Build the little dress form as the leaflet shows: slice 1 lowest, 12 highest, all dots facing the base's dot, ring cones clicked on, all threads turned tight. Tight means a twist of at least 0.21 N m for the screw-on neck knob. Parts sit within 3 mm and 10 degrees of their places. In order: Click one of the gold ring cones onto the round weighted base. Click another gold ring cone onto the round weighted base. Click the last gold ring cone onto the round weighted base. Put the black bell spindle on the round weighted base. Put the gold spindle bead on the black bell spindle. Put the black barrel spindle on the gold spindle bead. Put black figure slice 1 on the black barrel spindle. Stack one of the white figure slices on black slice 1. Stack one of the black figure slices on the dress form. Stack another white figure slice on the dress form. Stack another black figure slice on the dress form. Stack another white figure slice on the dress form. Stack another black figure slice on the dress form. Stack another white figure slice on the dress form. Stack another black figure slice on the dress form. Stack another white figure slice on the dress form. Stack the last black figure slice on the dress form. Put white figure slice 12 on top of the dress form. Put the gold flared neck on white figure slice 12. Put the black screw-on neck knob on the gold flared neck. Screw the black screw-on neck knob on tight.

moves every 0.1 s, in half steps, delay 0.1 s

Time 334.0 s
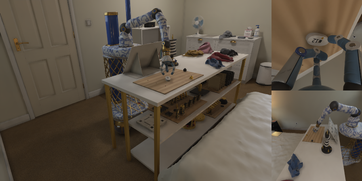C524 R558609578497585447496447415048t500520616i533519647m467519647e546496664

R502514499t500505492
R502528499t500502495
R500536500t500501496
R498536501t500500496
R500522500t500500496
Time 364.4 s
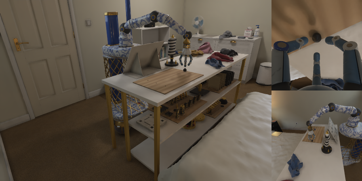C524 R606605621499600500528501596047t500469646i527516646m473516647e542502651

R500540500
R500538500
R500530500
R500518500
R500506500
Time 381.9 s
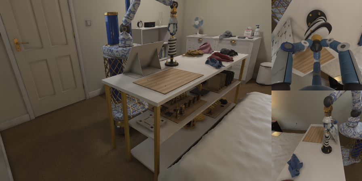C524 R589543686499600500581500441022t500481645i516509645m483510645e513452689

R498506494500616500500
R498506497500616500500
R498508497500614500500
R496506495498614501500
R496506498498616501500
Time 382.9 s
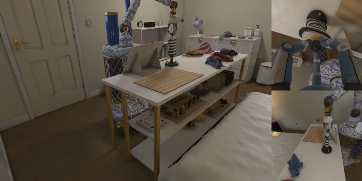C524 R589543685501600500411500455022t500480646i515509645m483510645e513452697

R497506502500582503500
R498506501500538500500t500516493i481492490m518486489
R498506501500510500500
hold
R500500500500500500500t500515494i483492491m517488490
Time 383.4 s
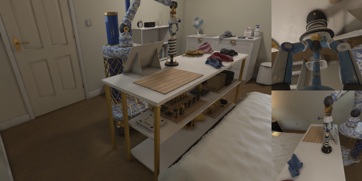C524 R588543685500600499400500501022t500480646i515509645m482509645e513452700

Rt500507497i492496496m508494496
Rt500499500i500499500m501500500
Ri501500500m499500500
Rt500498500i501501500m499501500
Rt500498500i502501500m499501500
Rt500497500i502502500m498501500
hold
Ri503502500
Rt500499500i503502500m499501500
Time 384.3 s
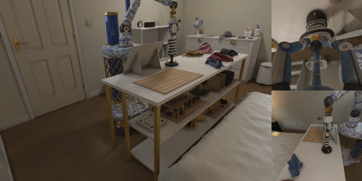C524 R588543685501600500400501500031t500475646i519511646m479511646e513452700

R500500500500498500500t500499500i503502501
R500500500501468502500i503501501m499502501
R500502503500426503500t500499500
R500500500500400500500
R500498500500390500500
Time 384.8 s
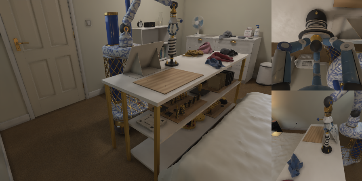C524 R588543686499600499406499467036t500474646i522513646m478513647e513452699

R500496500500390500500
R501496502500390500500
R500496500500390500500
R499498498501390502500
R499500498501390502500
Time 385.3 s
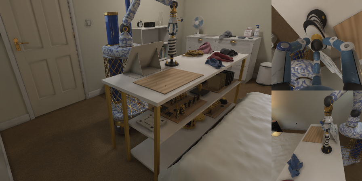C524 R589542686500600499476499403037t500474646i523513647m477513647e513452694

R500500500500390500500
R500500500500390500500
R500500500500390500500
R500500500501390502500
R498498501501390502500
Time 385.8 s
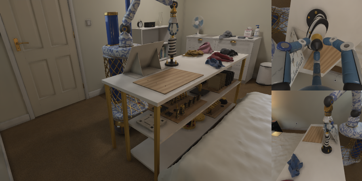C524 R589543686500600499568500427037t500474646i523513647m477513647e512452690

R500500500500390500500
R500500500502390499500
R500500500500390500500
R500500500500390500500
R500500500500390500500
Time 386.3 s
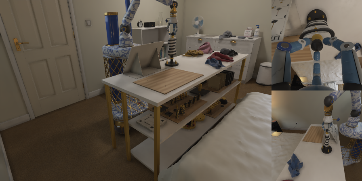C524 R589543686500600499599500517037t500474646i523513647m477513647e512452686

R499500498501390502500
R499500498500388500500
R500500500500390500500
R500498500500390500500
R500498500500390500500
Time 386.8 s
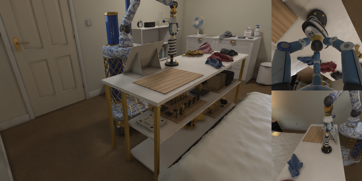C524 R588543686500600500539500592037t500474646i523513647m477513647e512452682

R499500498500390500500
R498500501500390500500
R500500500500390500500e500502487
R500500500500390500500
R500500500500420500500
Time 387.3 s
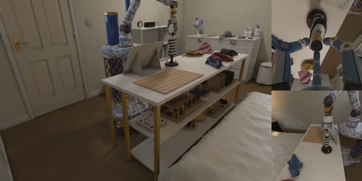C524 R588543686499600500444500583037t500474646i523513647m477513647e512453677

R500498500500464500500
hold
hold
Ri499500500m501499500
Rt500504500i496498500m504497500
hold
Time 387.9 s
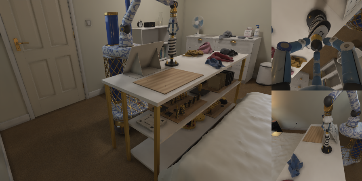C524 R588543686499600500425499566036t500474646i522513647m478513647e512453676

Rt500504500i496498500m505497500
Rt500504500i496498500m504498500
Rt500503499i496498498m504498498
R500502500t500509496i487493494m513493493
R500504500t500514493i481489489m519489488
R500506500t500513494i483490491m518490490
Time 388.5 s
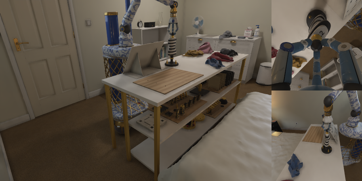C524 R588543686499600500425499566025t500479646i517510646m483510646e512453676

R500508500
Rt500514494i482490490m519489490
Rt500515493i480489488m521488488
hold
R500506500500530500500
R500506500500574500500
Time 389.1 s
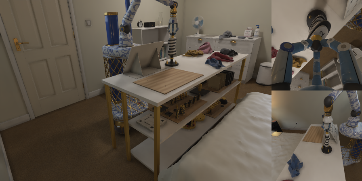C524 R588543686500600500426500567023t500480645i516509645m483510646e513453676

R500506500500602500500
R500506500500608500500
R500506500500610500500t500516492i479491488m520487487
R500506500501612502500
R500506500501612502500
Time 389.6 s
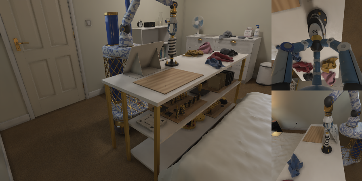C524 R588543686500600500507500600022t500480645i517508645m484510645e512452680

R502504499500610500500i478490488m521486487
R499504498500610500500t500516492i478490487m522486486
R499506498500610500500t500517492i477490487
R500506497501610502500
R500506497501612502500
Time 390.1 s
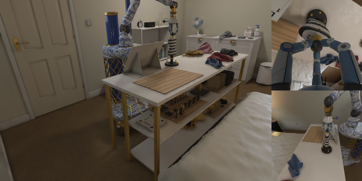C524 R589543686500600500587500550022t500481645i516509645m484510645e512452684

R500506497500612500500
R499506498498612501500
R499506498500610500500
R499506498500610500500
R499506498500610500500
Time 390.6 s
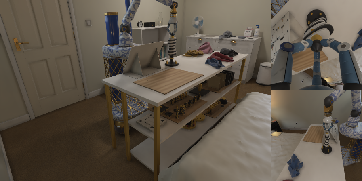C524 R589543686500600500590500456022t500481645i517509645m484510645e513452688

R499506498501612502500t500516492i477491487m521485487
R499506498500610500500
R499506498500610500500
R499506498500610500500
R499506498501612502500
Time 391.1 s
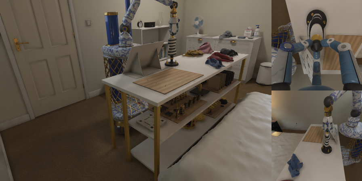C524 R589543686500600500513500401022t500481645i516509645m483509645e513452692

R497506500500612500500
R497506500500610500500
R497506500498610501500
R497508500500610503500
R497506500500610500500
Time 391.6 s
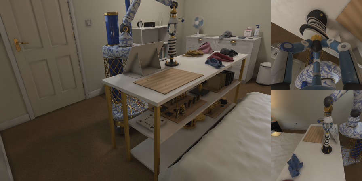C524 R589543686500600500424499434022t500480645i516509645m483509645e513452696

R498506501500610500500
R498506501500580500500
R498506501500538500500
hold
hold
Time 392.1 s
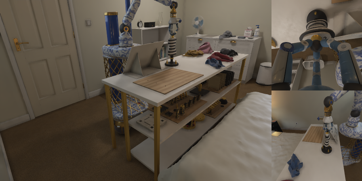C524 R589543686500600500400500494022t500480645i516509645m483509645e513452699

R500500500t500516493i479491489m520487488
Rt500507497i490496496m510494496
Rt500499500i500500501m501500500
Ri501500500m499500500
Rt500499500i501501500m499501500
Rt500498499i501501499m498501499
Ri501501499
Ri501501499
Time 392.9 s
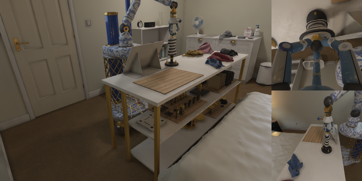C524 R589543686500600500400500494028t500477645i519510646m481511646e513452699

hold
R500500500500470500500i501501500
R500500500500426500500t500499501i502502501m498501501
R500500500500398500500t500498501i503502501m498502501
R500498500500390500500t500498501m498502501
R500494500500390500500t500498501i502501501m498501501
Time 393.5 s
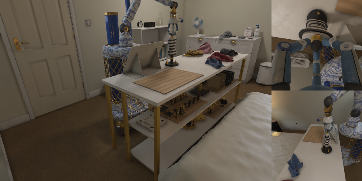C524 R589543686500600500412500452033t500476645i521512646m479512646e513452697

R500494500500390500500
R500496500500390500500
R500498500500390500500
R500500500500390500500m500501500
R499500498500390500500
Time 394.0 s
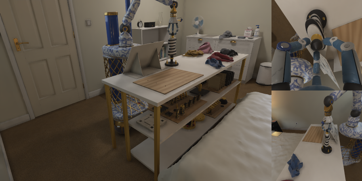C524 R589542686500600500492500400037t500474646i523513646m477513647e513452693

R500500500501390502500
R500500500501390502500
R500500500500390500500
R497500500500390500500
R498500501500390500500
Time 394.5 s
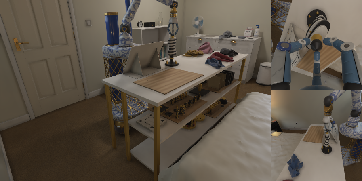C524 R589543686499600499579500439037t500474646i523513646m477513647e512452689

R500500500500390500500
R500500500500390500500
R500500500500390500500
R500500500501392502500
R500500500500390500500
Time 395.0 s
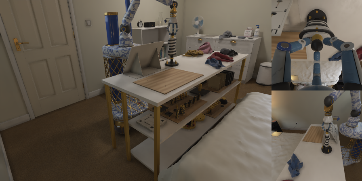C524 R588543686500600500595500533037t500474646i523513646m477513647e512452685

R499498498500390500500
R499498498500390500500
R500500500500390500500
R500500500500390500500
R500500500500392500500
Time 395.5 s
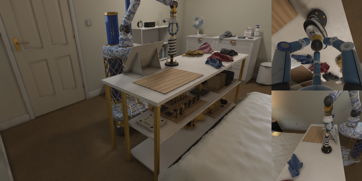C524 R589543686500600500524500597037t500474646i523513646m477513647e512452680

R500500500500390500500
R500500500500390500500
R500498500500390500500
R500500500500422500500
R500500500500464500500
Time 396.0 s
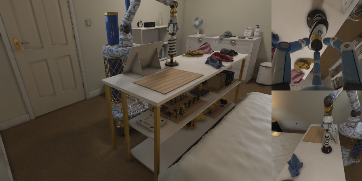C524 R589543686499600500433500574037t500474646i523513646m477514647e512454675

hold
hold
Ri499500500m501499500
Rt500504500i496498500m505497500
hold
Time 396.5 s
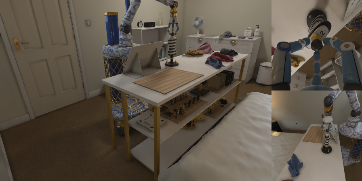C524 R589543686499600500422500562036t500474646i522513646m478513647e513454674

Rt500504500i496497500m505497500
Rt500504500i496497500
Rt500501500i498499499m503498499
R500502500t500507497i491495495m510494494
R500504500t500511495i485491492m516490491
R500506500i486492493m515491492
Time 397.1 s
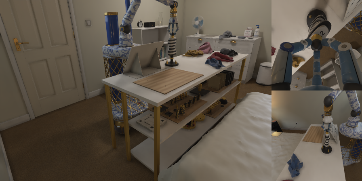C524 R589543686499600500422500562026t500479646i518510646m483510647e513454674

R500506500t500511495i485492493m515491492
R500506500t500512495i484491492m517490491
Rt500514493i482490490m520489489
R500506500t500516492i480489488m521488487
R500506500500530500500
R500506500500574500500i479489488m522487487
R500506500500602500500t500516492m522486486
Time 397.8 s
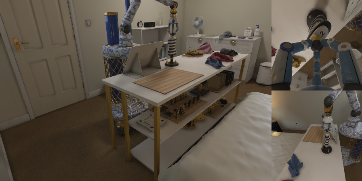C524 R589543686500600500427500568023t500480645i517509645m484510645e513454674

R500504500500610500500i478490487
R502506499500610500500t500517492
R500506497500610500500i477490487
R500506497500610500500
R500506497501612502500
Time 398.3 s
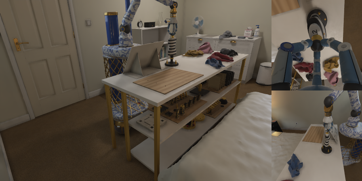C524 R589543686500600500512500599022t500480645i517509645m484510645e512453679

R500504497501610502500
R500504497500610500500
R500506497500612500500
R500506497500612500500
R499506498500610500500
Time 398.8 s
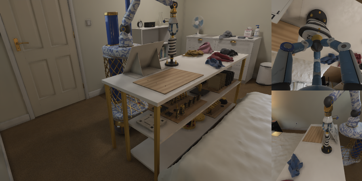C524 R589543686500600500589500545022t500481645i517509645m484510645e512452684

R498506497498610501500t500516492i477491487
R498506497501610502500
R498506497500610500500
R498506497500612500500
R499506498500612500500
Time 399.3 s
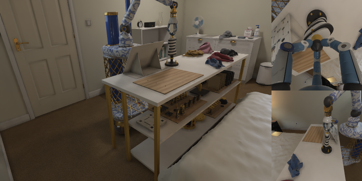C524 R588543686500600500587500451022t500481645i517509645m484510645e512452688

R499506498500610500500i476491487m521484486
R498506497498610501500
R497506500501610502500
R497506500501612502500
R497506500500612500500
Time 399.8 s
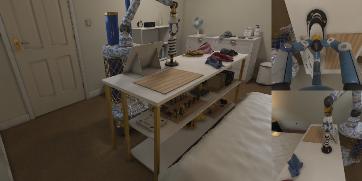C524 R589543686500600500508500400022t500480645i517509645m484510645e513452691

R497506500498610501500
R497506500498610501500
R497506500500610500500
R497506500500612500500
R498508501500610500500
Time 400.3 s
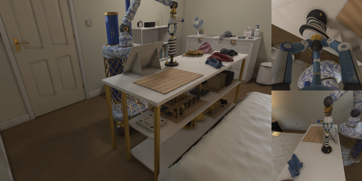C524 R589543686500600500421500438022t500480645i517509645m484509645e513452695

R498506501498578501500t500518491i476492487
R498506501500538500500
R498506501501510502500
hold
hold
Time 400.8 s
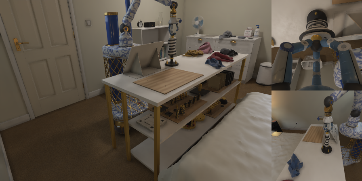C524 R588543686500600500401500489022t500480645i516509645m483509645e513452698

R500500500500500500500t500516492i479491489m521487488
Rt500508497i490497496m510494496
Rt500499500i500500501m501500500
Ri501500500m499500500
Rt500498500i501501500
Ri501501499m498501499
Rt500498499i501501499
hold
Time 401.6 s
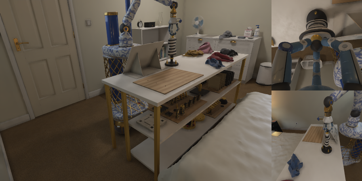C524 R589543686500600500401500489028t500477646i519510645m481510646e513452698

R500500500500498500500t500499500
R500500500500468500500t500501500
R498502501500426500500t500499501i502502501m498502501
R497500500500400500500
R500498500500392500500t500498501i503502501m497502501
R502496499500392500500t500498501i502501501
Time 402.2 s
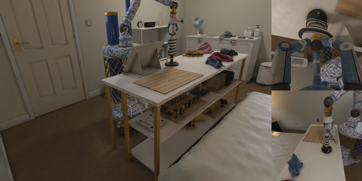C524 R588544686499600500414500448032t500476646i520512646m479512646e513452696

R500496500500392500500
R499496498500390500500
R500498500500390500500
R500500500500390500500
R500500500500392500500
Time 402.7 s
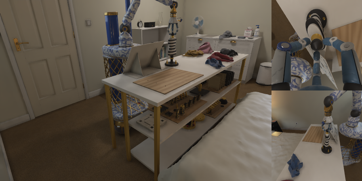C524 R588543686499600499496499400036t500474646i522513646m477513646e513452692

R499500498500392500500
R500500500501390502500
R500500500501390502500
R500500500500392500500
R498500501500390500500
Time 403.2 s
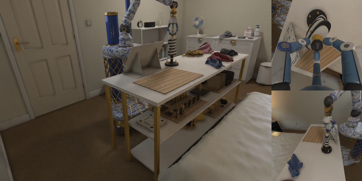C524 R588543686499600499581500441036t500474646i522513646m477513646e513452688

R498498501500390500500
R500500500501392502500
R500500497501392502500
R500500497500392500500
R500500500500392500500
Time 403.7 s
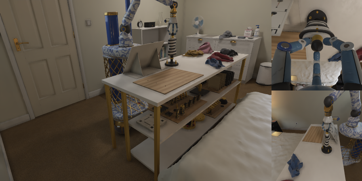C524 R588543686499600500594501534036t500474646i522513646m477513646e512452683

R498500501500390500500
R500498500500390500500
R500498500500392500500
R500500500500390500500
R500500500500390500500
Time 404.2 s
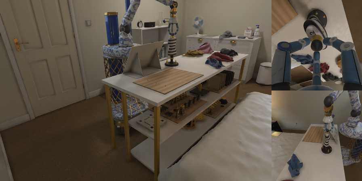C524 R588543686500600499524501597036t500474646i522513646m477513646e512452679

R500500500500390500500
R498500501500392500500
R498500501500392500500
R500500500500422500500
R502500499500466500500
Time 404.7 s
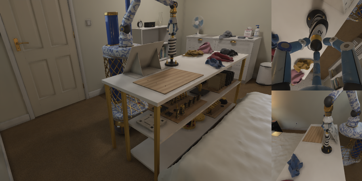C524 R588543686500600500432500574036t500474646i522513646m477513646e512454673

hold
R498498501500500500500
hold
R499500498t500501500i499500500m501500500
Rt500505500i496498500m504498500
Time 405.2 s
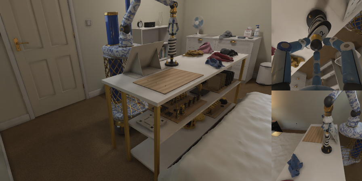C524 R588543686499600500422500562036t500474646i522513646m477513646e512454673

hold
Rt500505500i496498500m504498500
Rt500501500i496498500m504498500
Rt500504498i496497498m504497498
Rt500510496i489493494m511493494
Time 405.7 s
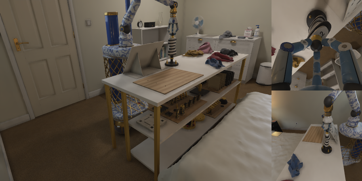C524 R588543686500600500422500562027t500478647i518510647m482511647e512454672

R500504500t500515493i484490490m517490490
R500504500i484491491
R498506501
Rt500515493i482490490m519489489
R500506500t500516492i481490489
Rm520488488
R500506500500528500500
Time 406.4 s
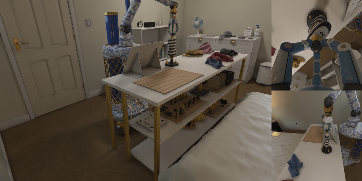C524 R588544686500600500422500562023t500480646i516509645m483510645e513454672

R501506502500568500500
R501506502501596502500t500516492i480490488
R500504500501602502500m520486488
R500506500500602500500t500517492i479490488
R500506500500604500500m520486487
